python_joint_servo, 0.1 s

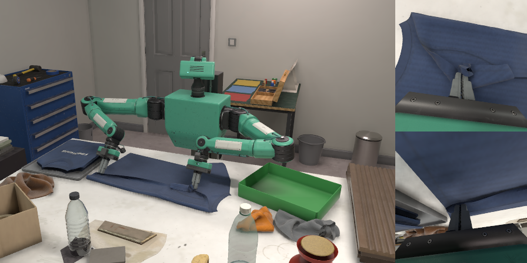R joints 89 78 -102 137 -136 69 -105, 502 -341 826, 60 -6 -80, 9 100 -1, 2. L joints 90 48 -99 141 -126 84 -88, 454 154 829, 47 -4 -88, -8 -100 1, 3. Torso joints 495. Base. Camera 1881 745 1687, -87 -35 -35, -38 92 2
right.servo_j([1.560, 1.354, -1.778, 2.394, -2.371, 1.199, -1.835])
right.gripper.move(0.002)
left.servo_j([1.566, 0.830, -1.724, 2.453, -2.195, 1.472, -1.538])
left.gripper.move(0.003)
torso.move(0.495)
base.move(0.000, 0.000, 0.000)

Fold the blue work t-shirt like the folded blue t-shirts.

right.servo_j([1.563, 1.350, -1.775, 2.389, -2.365, 1.200, -1.839])
right.gripper.move(0.001)
left.servo_j([1.576, 0.829, -1.717, 2.442, -2.181, 1.472, -1.550])
left.gripper.move(0.000)
